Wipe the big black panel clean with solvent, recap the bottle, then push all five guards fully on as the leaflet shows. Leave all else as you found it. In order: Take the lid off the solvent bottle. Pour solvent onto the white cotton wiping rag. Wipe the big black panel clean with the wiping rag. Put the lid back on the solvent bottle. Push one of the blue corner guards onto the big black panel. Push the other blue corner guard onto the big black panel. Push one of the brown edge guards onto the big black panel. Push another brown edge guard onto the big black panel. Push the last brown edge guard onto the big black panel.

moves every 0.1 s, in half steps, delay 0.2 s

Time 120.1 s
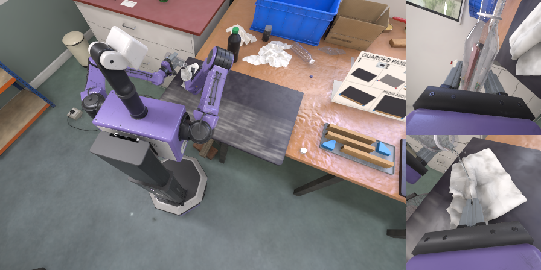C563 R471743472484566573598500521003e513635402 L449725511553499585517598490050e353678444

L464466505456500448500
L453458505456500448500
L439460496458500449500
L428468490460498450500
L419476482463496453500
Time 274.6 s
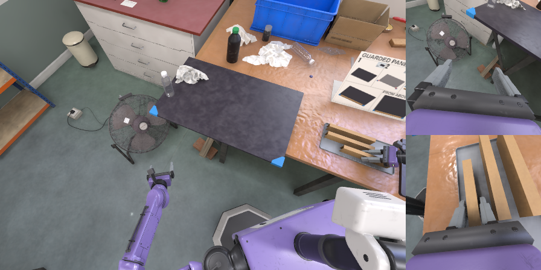C563 R705743338436570530542500591025e696672258 L439730323486556582599500516094e439671199

hold
hold
R500494500
R500462500
R500424500
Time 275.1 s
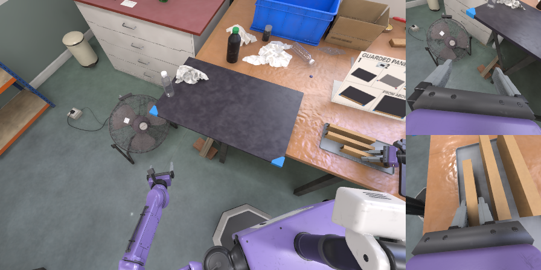C563 R705743338436570530542500591025e696672258 L439730323486556582599500516094e439671199

R490402497500498498500
R473404498500496498500
R431434496501488494500e492474461
R390464496503480492500e490476457
R355490493506472487500e490484459
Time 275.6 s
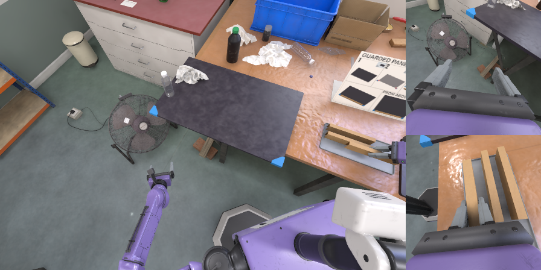C563 R701727338437572529540499591025e695667252 L439730323486556582599500516094e439671199

R343500490506470485500e491490467
R337502491508468485500e493492477
R337504491506470485500e497492490
R337506491506470485500e501494506
R339504493506470485500e505496523
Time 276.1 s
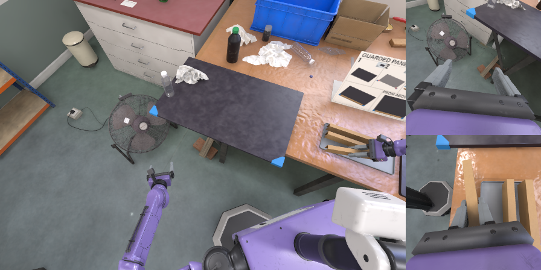C563 R669726336440578519520492598025e693664245 L439730323486556582599500516094e439672199

R342504497506468485500e511498545
R347504506508470485500
R352504527518476485500
R359504557532486485500
R360504597553498488500
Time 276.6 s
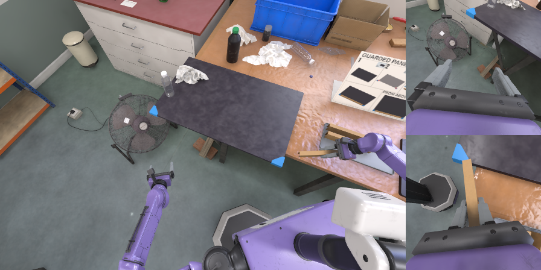C563 R636727337447584511497485599025e695664255 L439730323486556582599500516094e439671199

R357500626570506492500
R346496623572510496500
R337492604568508498500
R332492581561508499500
R329490545559508500500
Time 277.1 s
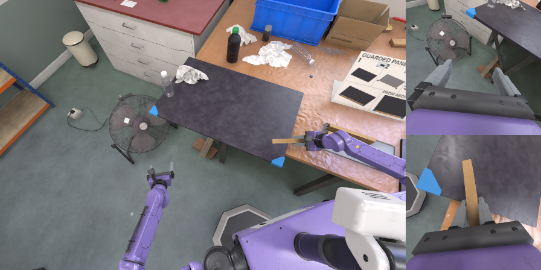C563 R605728359454576546496446584025e694670282 L439730323486556582599500516094e439671199

R326490511555508500500e406550663
R323488481555508500500e376562659
R333488451557508500500e353578644
R354488416564510499500e331576630
R383486388570512498500e313576604
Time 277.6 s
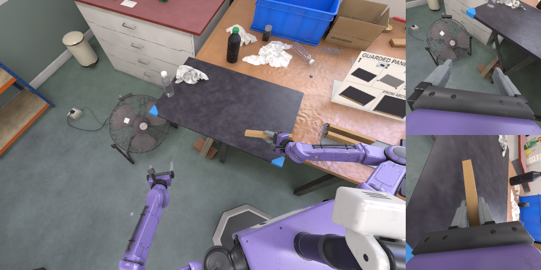C563 R568726362458552574498418557025e673681317 L439730323486556582599500516094e439671199

R415488385579512499500e312578572
R441500401577512499500e335584536
R470526430561510499500
R487552455538506499500
R499576478518504499500
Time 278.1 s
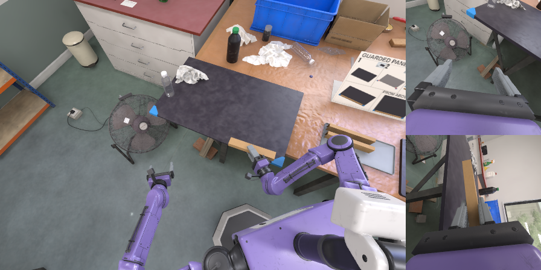C563 R550725341465508593501400508025e639698331 L439730323486556582599500516094e439671199

R501588492
R500590498502500500500
R498582500
R500562500
R500540500
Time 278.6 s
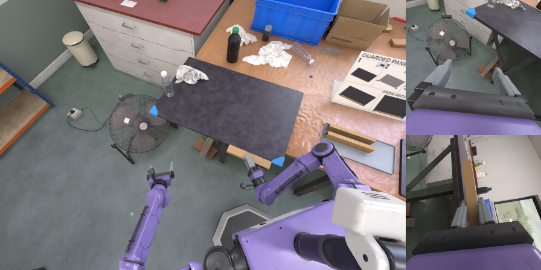C563 R549742338466500594500400500025e632707327 L439730323486556582599500516094e439671199

R502520498
hold
R500502500
hold
hold
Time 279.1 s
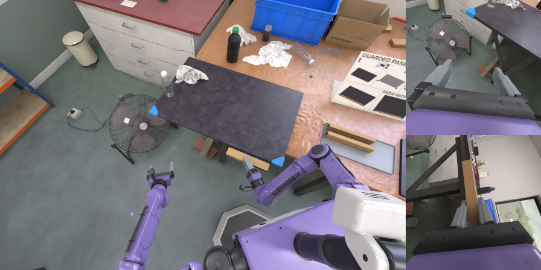C563 R549748338466500594500400500025e631709326 L439730323486556582599500516094e439671199

hold
R503500504
R503500508
R506500511
R506500513
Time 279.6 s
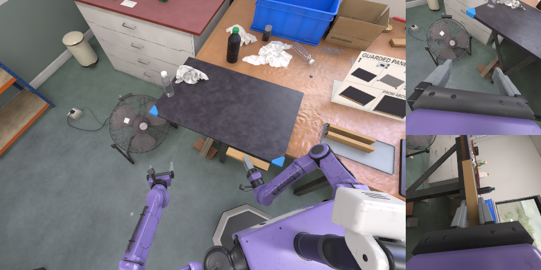C563 R550748339466500594500400500025e631709327 L439730323486556582599500516094e439671199

R508500513
R506500513
R506500513
R506500513
R508500513
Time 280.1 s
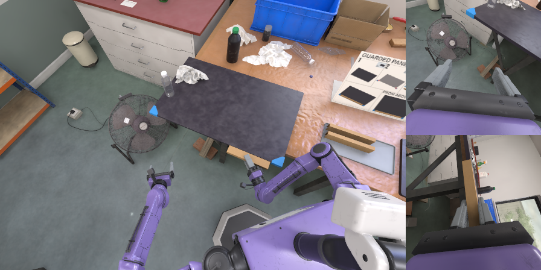C563 R551748341466500594500400500025e632707327 L439730323486556582599500516094e439671199

R508500513
R506502513
R506502513
R506502513
R508502513
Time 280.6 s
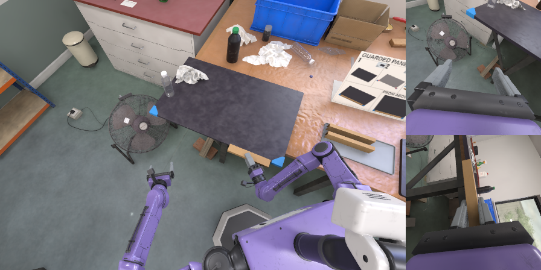C563 R552747344466500594500400500025e633705328 L439730323486556582599500516094e439671199

R508502513
R508502513
R508502513
R506502513
R506502513
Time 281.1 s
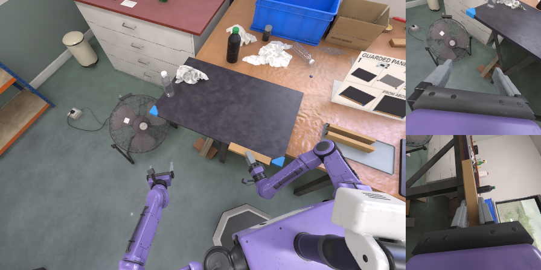C563 R553747347466500594500400500025e635703329 L439730323486556582599500516094e439671199

R506502513
R508502513
R508502513
R508502513
R508502513
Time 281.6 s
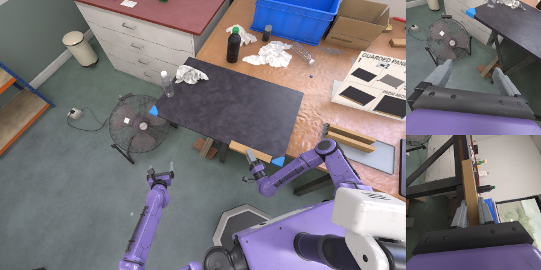C563 R554747349466500594500400500025e636702329 L439730323486556582599500516094e439671199

R506502515
R506502513
R500500500
R500502502
hold
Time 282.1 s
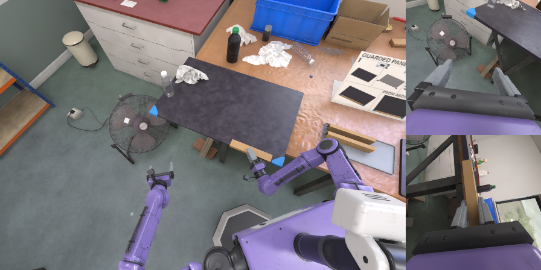C563 R555747351466500594500400500025e637701330 L439730323486555582599500516094e439671199

hold
hold
hold
R500500502
hold
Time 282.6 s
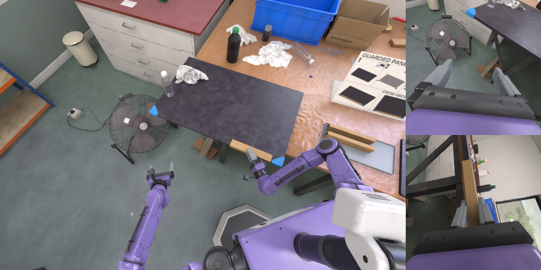C563 R555747351466500594500400500025e637701330 L439730323486556582599500516094e439671199

hold
hold
hold
R500500500
hold
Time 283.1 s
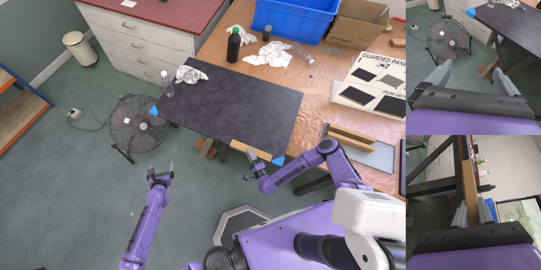C563 R555747351466500594500400500025e637701330 L439730323486556582599500516094e439671199

hold
hold
R500500500500500500520
hold
hold
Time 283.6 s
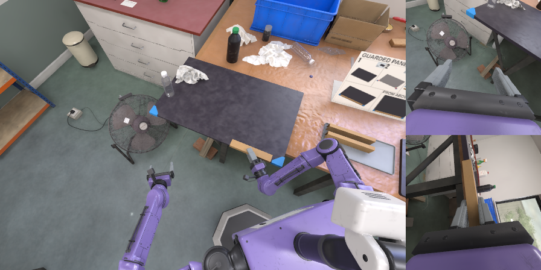C563 R555747351466500594500400500037e637701330 L439730323486556582599500516094e439671199

hold
hold
hold
R494500489
R480502460
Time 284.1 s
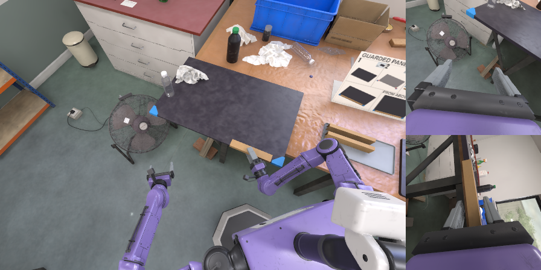C563 R555747351466500594500400500045e637701330 L439730323486556582599500516094e439671199

R468496434
R463484425
R468456434
R477416455
R489386477
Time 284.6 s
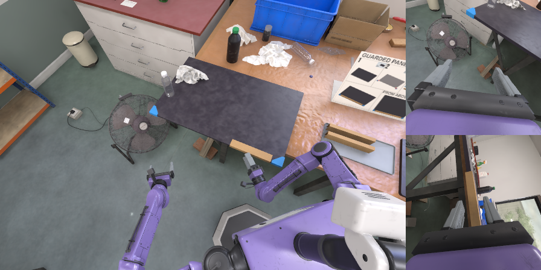C563 R550745339466500594500400500045e631707328 L439730323486556582599500516094e439671199

R495374497
R506390515494504503500e529460516
R528420538479508507500
R552450567463514511500
R569472601454516515500e605426497
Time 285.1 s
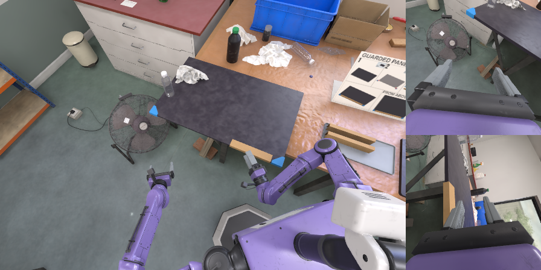C563 R549723339468504594501400505045e636700330 L439730323486556582599500516094e439671199

R590484631450518515500e639432470
R626492656448518518500e674432432
R672494655448516518500e694424389
R717496630452516517500e700420344
R746498594454514517500
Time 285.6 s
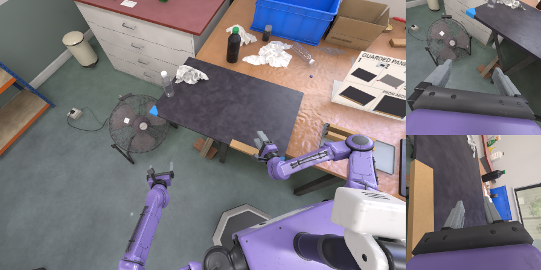C563 R571719366477534591514409538045e666684323 L439730323487556582599500516094e439671199

R763500541454514517500
R764502496454514517497
R730504453458510520500e561432267
R681508425465504523500
R639510411469498525497e497440327
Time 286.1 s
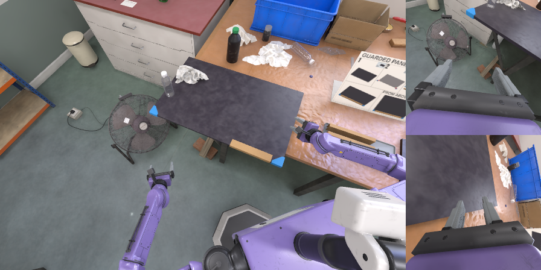C563 R624719375480560577529428563042e695669277 L439730323486556582599500516094e439671199

R617514416469496527500e484468361
R607516426468494529500e482494387
R605520442464494533500
R612526462461492536495
R625528486459490538500
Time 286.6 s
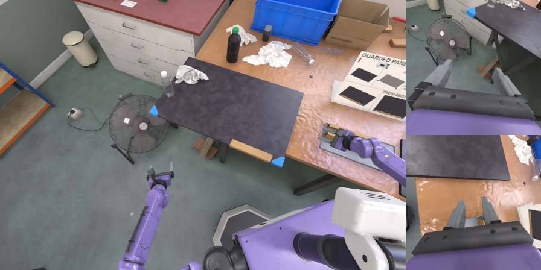C563 R651721358466571562540452578039e693662246 L439730323487556582599500516094e439671199

R640530506457490539500
R642528516461490536500e519522588
R634524519464492531497e515510605
R606518517471492524500e510506600
R574514511478494517500e504506580
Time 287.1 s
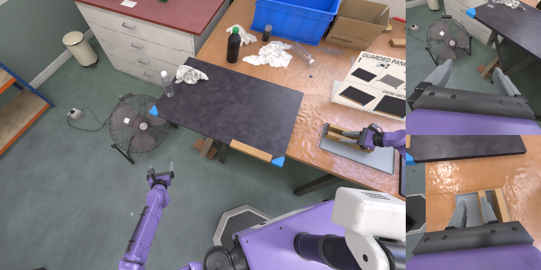C563 R679726358443573539544487589031e696668256 L440730323486556582599500516094e439671199

R541508506487496510500e502504552
hold
hold
hold
hold
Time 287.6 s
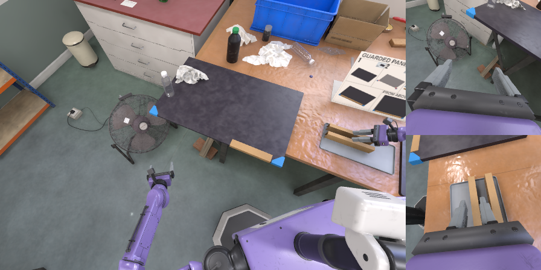C563 R690728360436571530542500591031e696669267 L439730323486556582599500516094e439671199

hold
hold
hold
hold
R502522500
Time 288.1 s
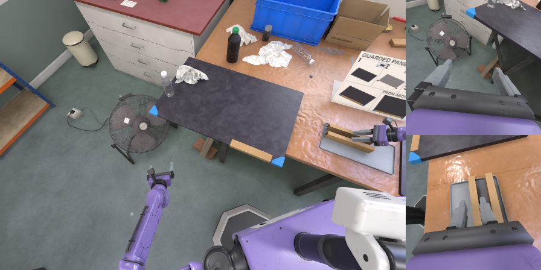C563 R690728360436571530542500591031e696669267 L439730323486556582599500516094e439671199

R506546501
R506562501
R504562501500502500500
R500552500
R500542498
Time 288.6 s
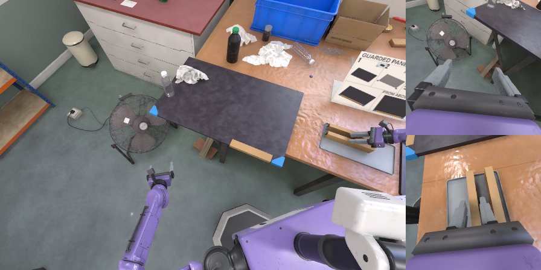C563 R690737360436571530542500591031e696671270 L439730323486556582599500516094e439671199

R500530498
R500520500
hold
R502504500500500500469
hold
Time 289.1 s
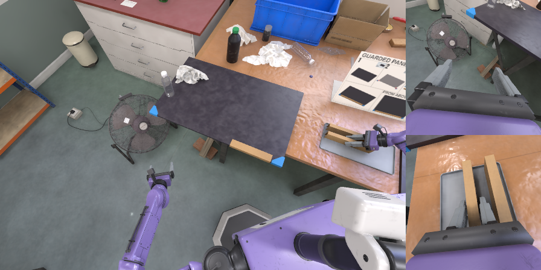C563 R690743360436571530543500590031e696672271 L439730323486556582599500516094e439671199

hold
hold
hold
hold
R500494500
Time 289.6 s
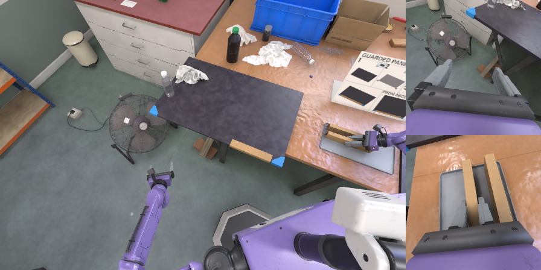C563 R690743360436571530543500590025e696672271 L439730323486556582599500516094e439671199

R500462500
R498426500e503482477 Le500502500
R490402499
R471404498504500497500
R432432502513498494500
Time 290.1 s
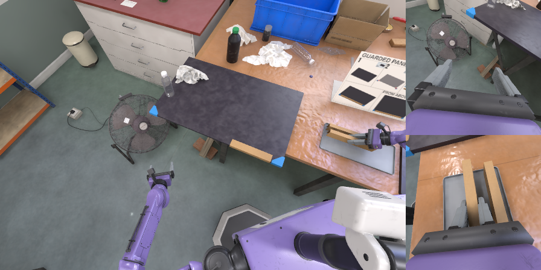C563 R690734360437571531543500590025e696670268 L440730323486556582599500516094e439671199

R393462503523498491500e497494436
R359486506531498488500
R345496506532500485500
R339498505534500485500
R339500505534500485500e497496478
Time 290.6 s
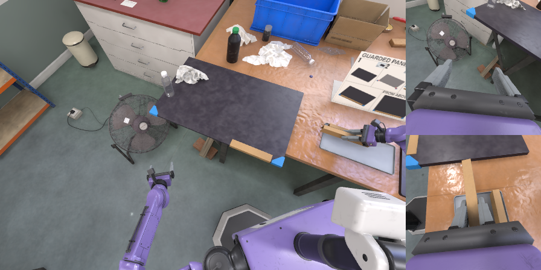C563 R672725361441571539542485590025e696669259 L439730323486556582599500516094e439672199

R341500507534500485500e500484500
R346500510534500485500e502472528
R361500514531500488500
R375500516527500490500
R386500521525498490500
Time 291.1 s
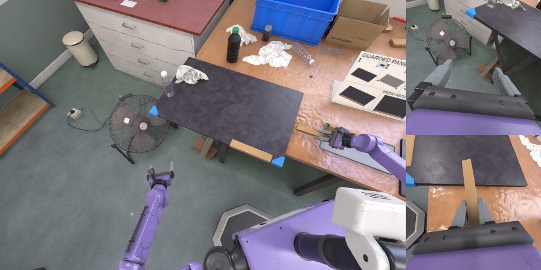C563 R636725363450565558538457582025e696666257 L439730323486556582599500516094e439672199

R387500526525498490500
R384500537525498490500
R373500541527500488500
R352498538530502486500
R332498524534502483500
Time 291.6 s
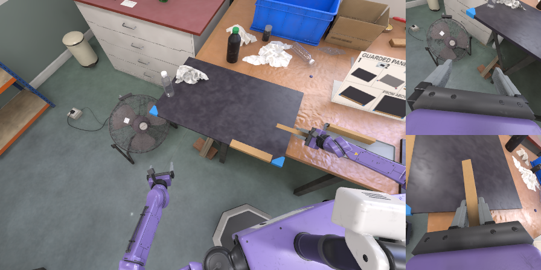C563 R611725369454557568533440573025e695671276 L439730323486556582599500516094e439672199

R323494503536502483500
R325494481536500485500
R335496463536500485500
R344498458534500485500e345524646
R349498465534500485500e330528624
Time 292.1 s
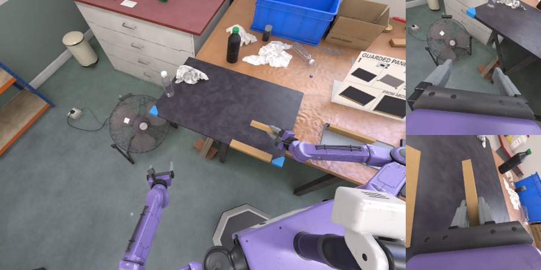C563 R575725369460544581526421556025e677675314 L439730323486556582599500516094e439672199

R349498477534500483500e319526601
R345496490534500483500e311520578
R342496497534500483500e305520552
R340496501534500485500
R338496501534498485500
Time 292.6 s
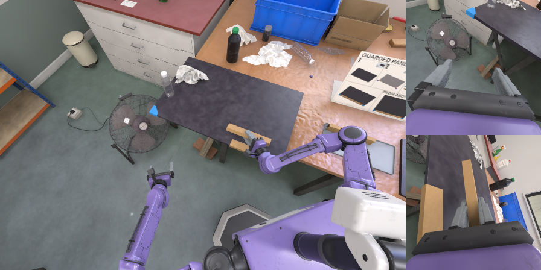C563 R543724365465527590516407534025e638680335 L439730323486556582599500516094e439672199

R338496501534498483500
R342498501534498483500
R348504500534498483500e348532453
R368518499530498486500e373542444
R403538500521498489500e405550445
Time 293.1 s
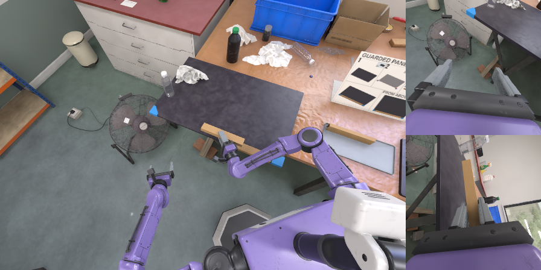C563 R509724365467507594505401509025e600684333 L439730323486556582599500516094e439672199

R441562500e439552452
R472582502e464556461
R490592503
R501590504500500498500
R503578504
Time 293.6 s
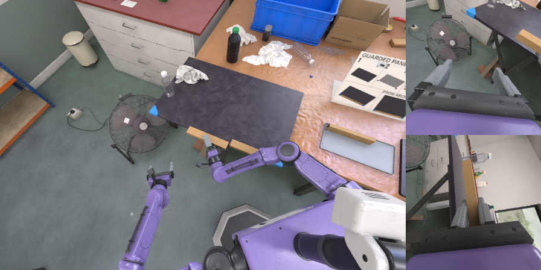C563 R494736364467500594500400500025e586695322 L439730323486556582599500516094e439672199

R502556502
R502536502
hold
hold
hold
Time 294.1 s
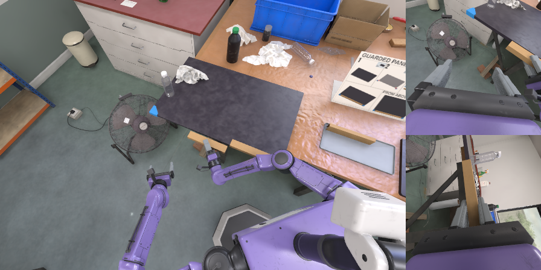C563 R495748365467500594500400500025e583702317 L439730323486556582599500516094e439672199

hold
hold
R505498503
R507498507
R511496508502498502500
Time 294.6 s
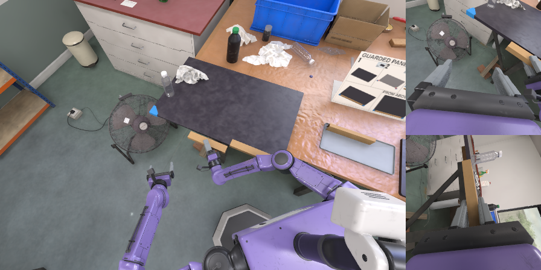C563 R495748365467501594500400500025e583702317 L439730323486556582599500516094e439672199

R511496508
R510498511
R508498511
R506500513
R506498513
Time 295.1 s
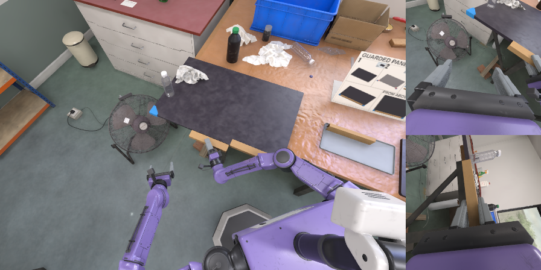C563 R497748367466499594500400499025e585701319 L439730323486556582599500516094e439672199

R508500513
R508498513
R506498513
R506498513
R506498513
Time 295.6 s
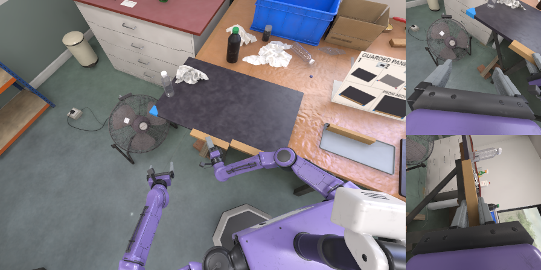C563 R498748369466500594500400500025e587701320 L439730323486556582599500516094e439672199

R508498513
R508498513
R508498513
R506498513
R506498511
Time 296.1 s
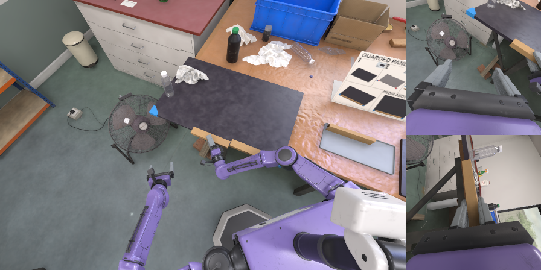C563 R500748372466500594500400500025e588701321 L439730323486556582599500516094e439672199

R506498513
R506498513
R508498513
R508498513
R508498513
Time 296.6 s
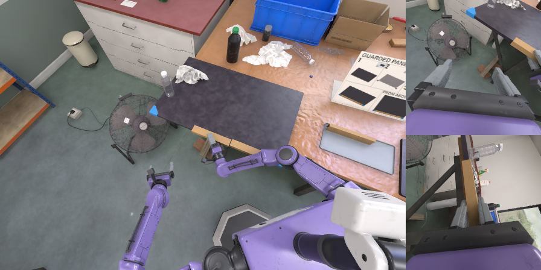C563 R501748375466500594500400500025e589700322 L439730323486556582599500516094e439672199

R506498513
hold
R500498500
hold
hold
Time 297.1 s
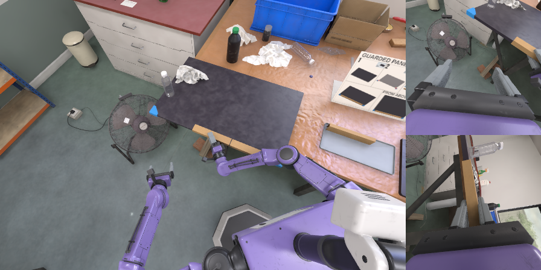C563 R501748376466500594500400500025e589700322 L439730323486556582599500516094e439672199

hold
hold
hold
R502500500500500500520
hold
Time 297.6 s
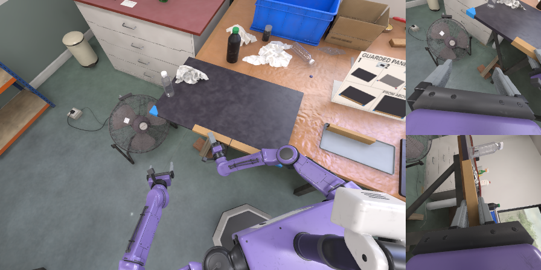C563 R501748376466500594500400500025e589700322 L439730323486556582599500516094e439672199

hold
R500500500
hold
hold
R497500494
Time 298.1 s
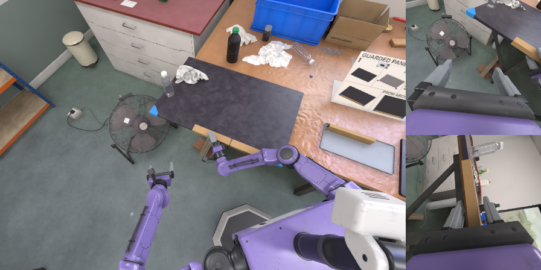C563 R501748376466500594500400500045e589700322 L439730323486556582599500516094e439672199

R485500468
R473498439
R465486422
R465466426
R474428449
